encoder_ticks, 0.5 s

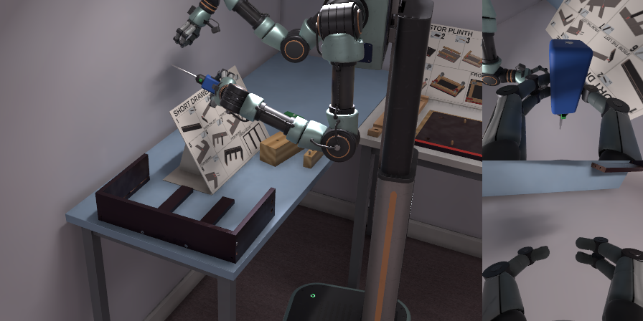R joints 33 -4 96 12 -96 -75, 658 -152 365, 51 28 -81, 6 93 36, 36, tips 0 -27 129, 12 26 131, -12 26 131. L joints -11 8 121 70 -65 -90, 462 67 333, 48 -83 -27, 33 46 -83, 35, tips 0 29 146, 12 -23 145, -12 -23 144. Torso joints 935. Base. Camera -158 2013 1270, 23 -83 -51, -96 -27 0
2424,2002,3138,2186,951,1200,36,0,-27,129,12,26,131,-12,26,131,1923,2141,3427,2842,1311,1029,35,0,29,146,12,-23,145,-12,-23,144,935,0,0,2048

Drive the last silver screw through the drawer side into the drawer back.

2427,1998,3133,2180,953,1199,36,0,-27,129,12,26,131,-12,26,131,1925,2147,3423,2847,1314,1030,21,0,-10,128,12,9,129,-12,10,128,936,-47,-48,1917
